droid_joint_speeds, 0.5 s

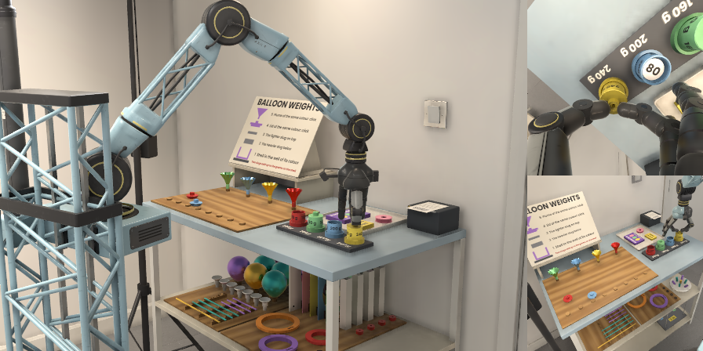R joints 41 35 0 98 0 47 -74, 580 -454 74, 0 0 -100, 83 55 0, 9, tips 0 -19 159, 30 95 176, 0 13 161, -30 94 176. Torso joints 452. Camera -1036 -1296 584, 79 57 -20, 58 -81 -1

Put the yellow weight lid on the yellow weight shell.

[0.00, 0.00, 0.00, 0.00, 0.00, 0.00, 0.00, 0.82, 0.000, -0.019, 0.002, 0.000, 0.031, -0.017, 0.000, 0.019, 0.000, 0.000, 0.032, -0.018, 0.000]
